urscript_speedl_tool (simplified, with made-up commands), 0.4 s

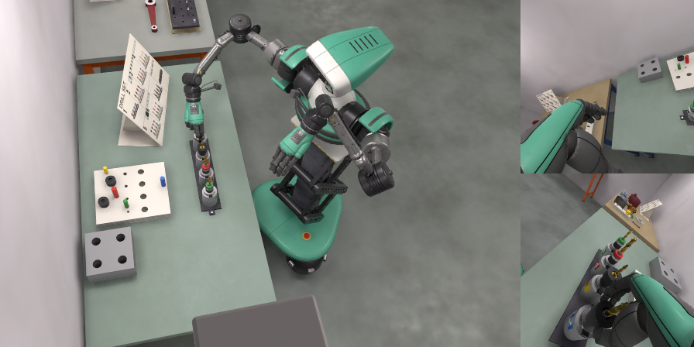R -129 1690 1242, 0 100 0, 13 0 -99, 38, tips 15 19 125, 24 72 126, 6 72 126, -10 43 56, -22 42 51. L 183 1294 855, 0 100 0, 74 0 67, 96, tips 15 12 123, 21 -106 124, 4 -106 125, -13 -107 122, -28 -104 102. Base. Camera 1834, 7 85 52, 100 -8 0

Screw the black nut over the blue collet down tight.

right: speedl(in_tool([0.000, 0.000, 0.001, 0.00, 0.00, 0.00]), a=5)
right: rq_move(123)
right: set_thumb([0.000, -0.014, 0.000])
right: set_index([-0.002, 0.023, -0.001])
right: set_middle([0.000, 0.019, -0.001])
right: set_ring([0.001, -0.002, 0.007])
right: set_little([-0.001, -0.001, 0.005])
left: speedl(in_tool([0.000, 0.000, 0.000, 0.00, 0.00, 0.00]), a=5)
left: rq_move(0)
left: set_thumb([0.000, 0.000, 0.000])
left: set_index([0.000, 0.000, 0.000])
left: set_middle([0.000, 0.000, 0.000])
left: set_ring([0.000, 0.000, 0.000])
left: set_little([0.000, 0.000, 0.000])
set_base([0.000, 0.000, 0.000])
